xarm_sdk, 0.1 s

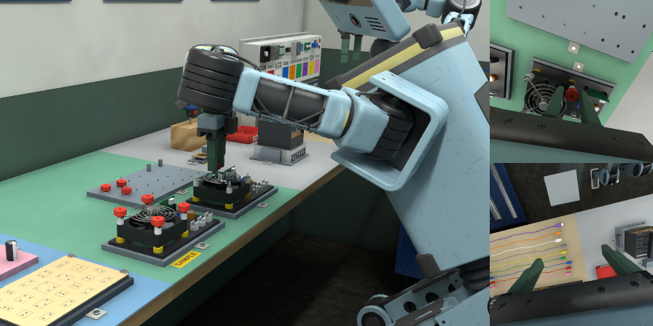R 376 -480 273, 0 0 -100, 0 100 0, 110. L 463 195 80, 0 0 -100, 10 -100 0, 29. Base. Camera -185 1335 470, 43 -86 -28, -89 -46 4
right.set_servo_cartesian([376.0, -479.9, 273.0, -180.0, 0.1, -180.0])
right.set_gripper_position(850)
left.set_servo_cartesian([462.6, 194.7, 79.9, -179.9, 0.1, 5.5])
left.set_gripper_position(227)
base.move(0.0, 0.0, 0.0)

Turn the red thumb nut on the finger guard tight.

left.set_servo_cartesian([462.6, 194.6, 79.9, -179.8, -0.4, 36.0])
